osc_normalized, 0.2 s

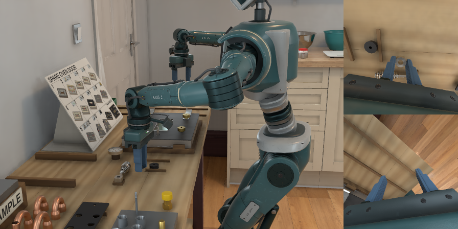R 425 -330 127, 1 0 -100, -44 -90 -1, 70. L 297 429 42, 1 0 -100, -2 100 0, 25. Base. Camera -225 1559 558, 33 -90 -28, -94 -34 -2

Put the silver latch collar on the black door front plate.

[0.000, 0.000, 0.000, 0.000, 0.000, 0.000, -0.27, 0.055, -0.305, 0.093, 0.000, 0.000, 0.000, 0.72, 0.000, 0.000, 0.000]
